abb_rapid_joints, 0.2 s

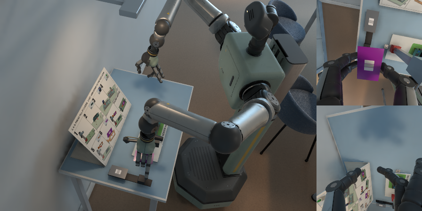R joints 123 48 -122 125 -69 1 5, 497 -235 959, 24 0 -97, -90 37 -22, 37, tips 0 -28 144, 23 103 129, 0 27 146, -23 103 129. L joints 121 41 -125 102 -74 15 -139, 546 285 955, 3 7 -100, -27 -96 -8, 48, tips 0 34 145, 23 -32 147, 0 -32 147, -23 -102 130. Torso joints 695. Base. Camera 641 858 2037, -14 -62 -78, -99 13 7
T_ROB_R: MoveAbsJ [123.1,47.9,-121.5,124.8,-69.1,1.0,5.3], vmax, fine, tool0;
T_ROB_R: g_MoveTo 37.2;
T_ROB_R: Set_thumb [0.0,-28.4,144.4];
T_ROB_R: Set_index [23.0,102.8,128.9];
T_ROB_R: Set_middle [0.0,26.6,146.3];
T_ROB_R: Set_ring [-23.0,102.6,129.2];
T_ROB_L: MoveAbsJ [120.6,40.6,-125.5,101.7,-73.6,15.3,-139.2], vmax, fine, tool0;
T_ROB_L: g_MoveTo 48.2;
T_ROB_L: Set_thumb [0.0,33.6,144.5];
T_ROB_L: Set_index [23.0,-32.3,146.6];
T_ROB_L: Set_middle [0.0,-32.3,146.6];
T_ROB_L: Set_ring [-23.0,-102.1,129.7];
Set_torso [695.4];
Set_base [0.0,0.0,0.0];

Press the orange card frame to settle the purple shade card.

T_ROB_R: MoveAbsJ [123.2,48.0,-121.5,124.8,-69.1,1.1,5.3], vmax, fine, tool0;
T_ROB_R: Set_thumb [0.0,-28.2,144.3];
T_ROB_R: Set_index [23.0,102.3,129.6];
T_ROB_R: Set_middle [0.0,27.1,146.2];
T_ROB_R: Set_ring [-23.0,102.6,129.3];
T_ROB_L: MoveAbsJ [128.1,35.4,-126.8,103.2,-75.4,22.3,-127.7], vmax, fine, tool0;
T_ROB_L: g_MoveTo 48.6;
T_ROB_L: Set_thumb [0.0,33.9,144.6];
T_ROB_L: Set_index [23.0,-32.0,147.1];
T_ROB_L: Set_middle [0.0,-32.0,147.1];
T_ROB_L: Set_ring [-23.0,-102.5,129.5];
Set_base [0.0,0.1,0.0];
